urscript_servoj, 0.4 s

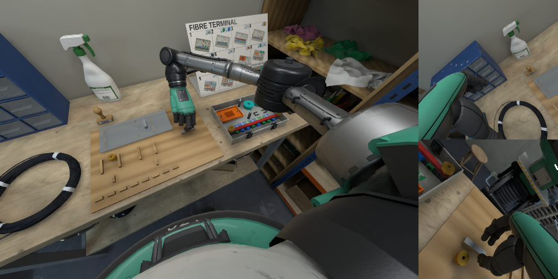R joints 81 13 -84 57 108 -111 -144, 462 -53 955, -3 18 -98, -99 -15 0, 22, tips 15 28 125, 24 65 125, 6 65 126, -10 40 66, -22 39 59. L joints 93 86 -41 117 89 -105 37, 361 378 1301, 0 -1 -100, -99 -16 0, 96, tips 15 12 123, 21 -106 124, 4 -106 125, -13 -107 122, -28 -104 102. Torso joints 318. Base. Head -18 52. Camera 95 -23 1364, 54 -19 -82, -30 -95 2
servoj([1.4070, 0.2320, -1.4677, 0.9906, 1.8777, -1.9363, -2.5219]) # right
rq_move(197) # right
set_thumb([0.015, 0.028, 0.125]) # right
set_index([0.024, 0.065, 0.125]) # right
set_middle([0.006, 0.065, 0.126]) # right
set_ring([-0.010, 0.040, 0.066]) # right
set_little([-0.022, 0.039, 0.059]) # right
servoj([1.6300, 1.5011, -0.7090, 2.0359, 1.5518, -1.8379, 0.6391]) # left
rq_move(0) # left
set_thumb([0.015, 0.012, 0.123]) # left
set_index([0.021, -0.106, 0.124]) # left
set_middle([0.004, -0.106, 0.125]) # left
set_ring([-0.013, -0.107, 0.122]) # left
set_little([-0.028, -0.104, 0.102]) # left
set_torso([0.318])
set_base([0.000, 0.000, 0.0000])
set_head([-0.3074, 0.9065])

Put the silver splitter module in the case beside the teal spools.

servoj([1.4479, 0.1729, -1.5808, 0.9546, 1.8828, -1.9247, -2.4580]) # right
set_thumb([0.015, 0.028, 0.124]) # right
set_index([0.024, 0.065, 0.126]) # right
set_little([-0.021, 0.040, 0.059]) # right
servoj([1.6287, 1.5035, -0.7097, 2.0357, 1.5524, -1.8351, 0.6376]) # left
set_base([0.000, 0.000, 0.0001])
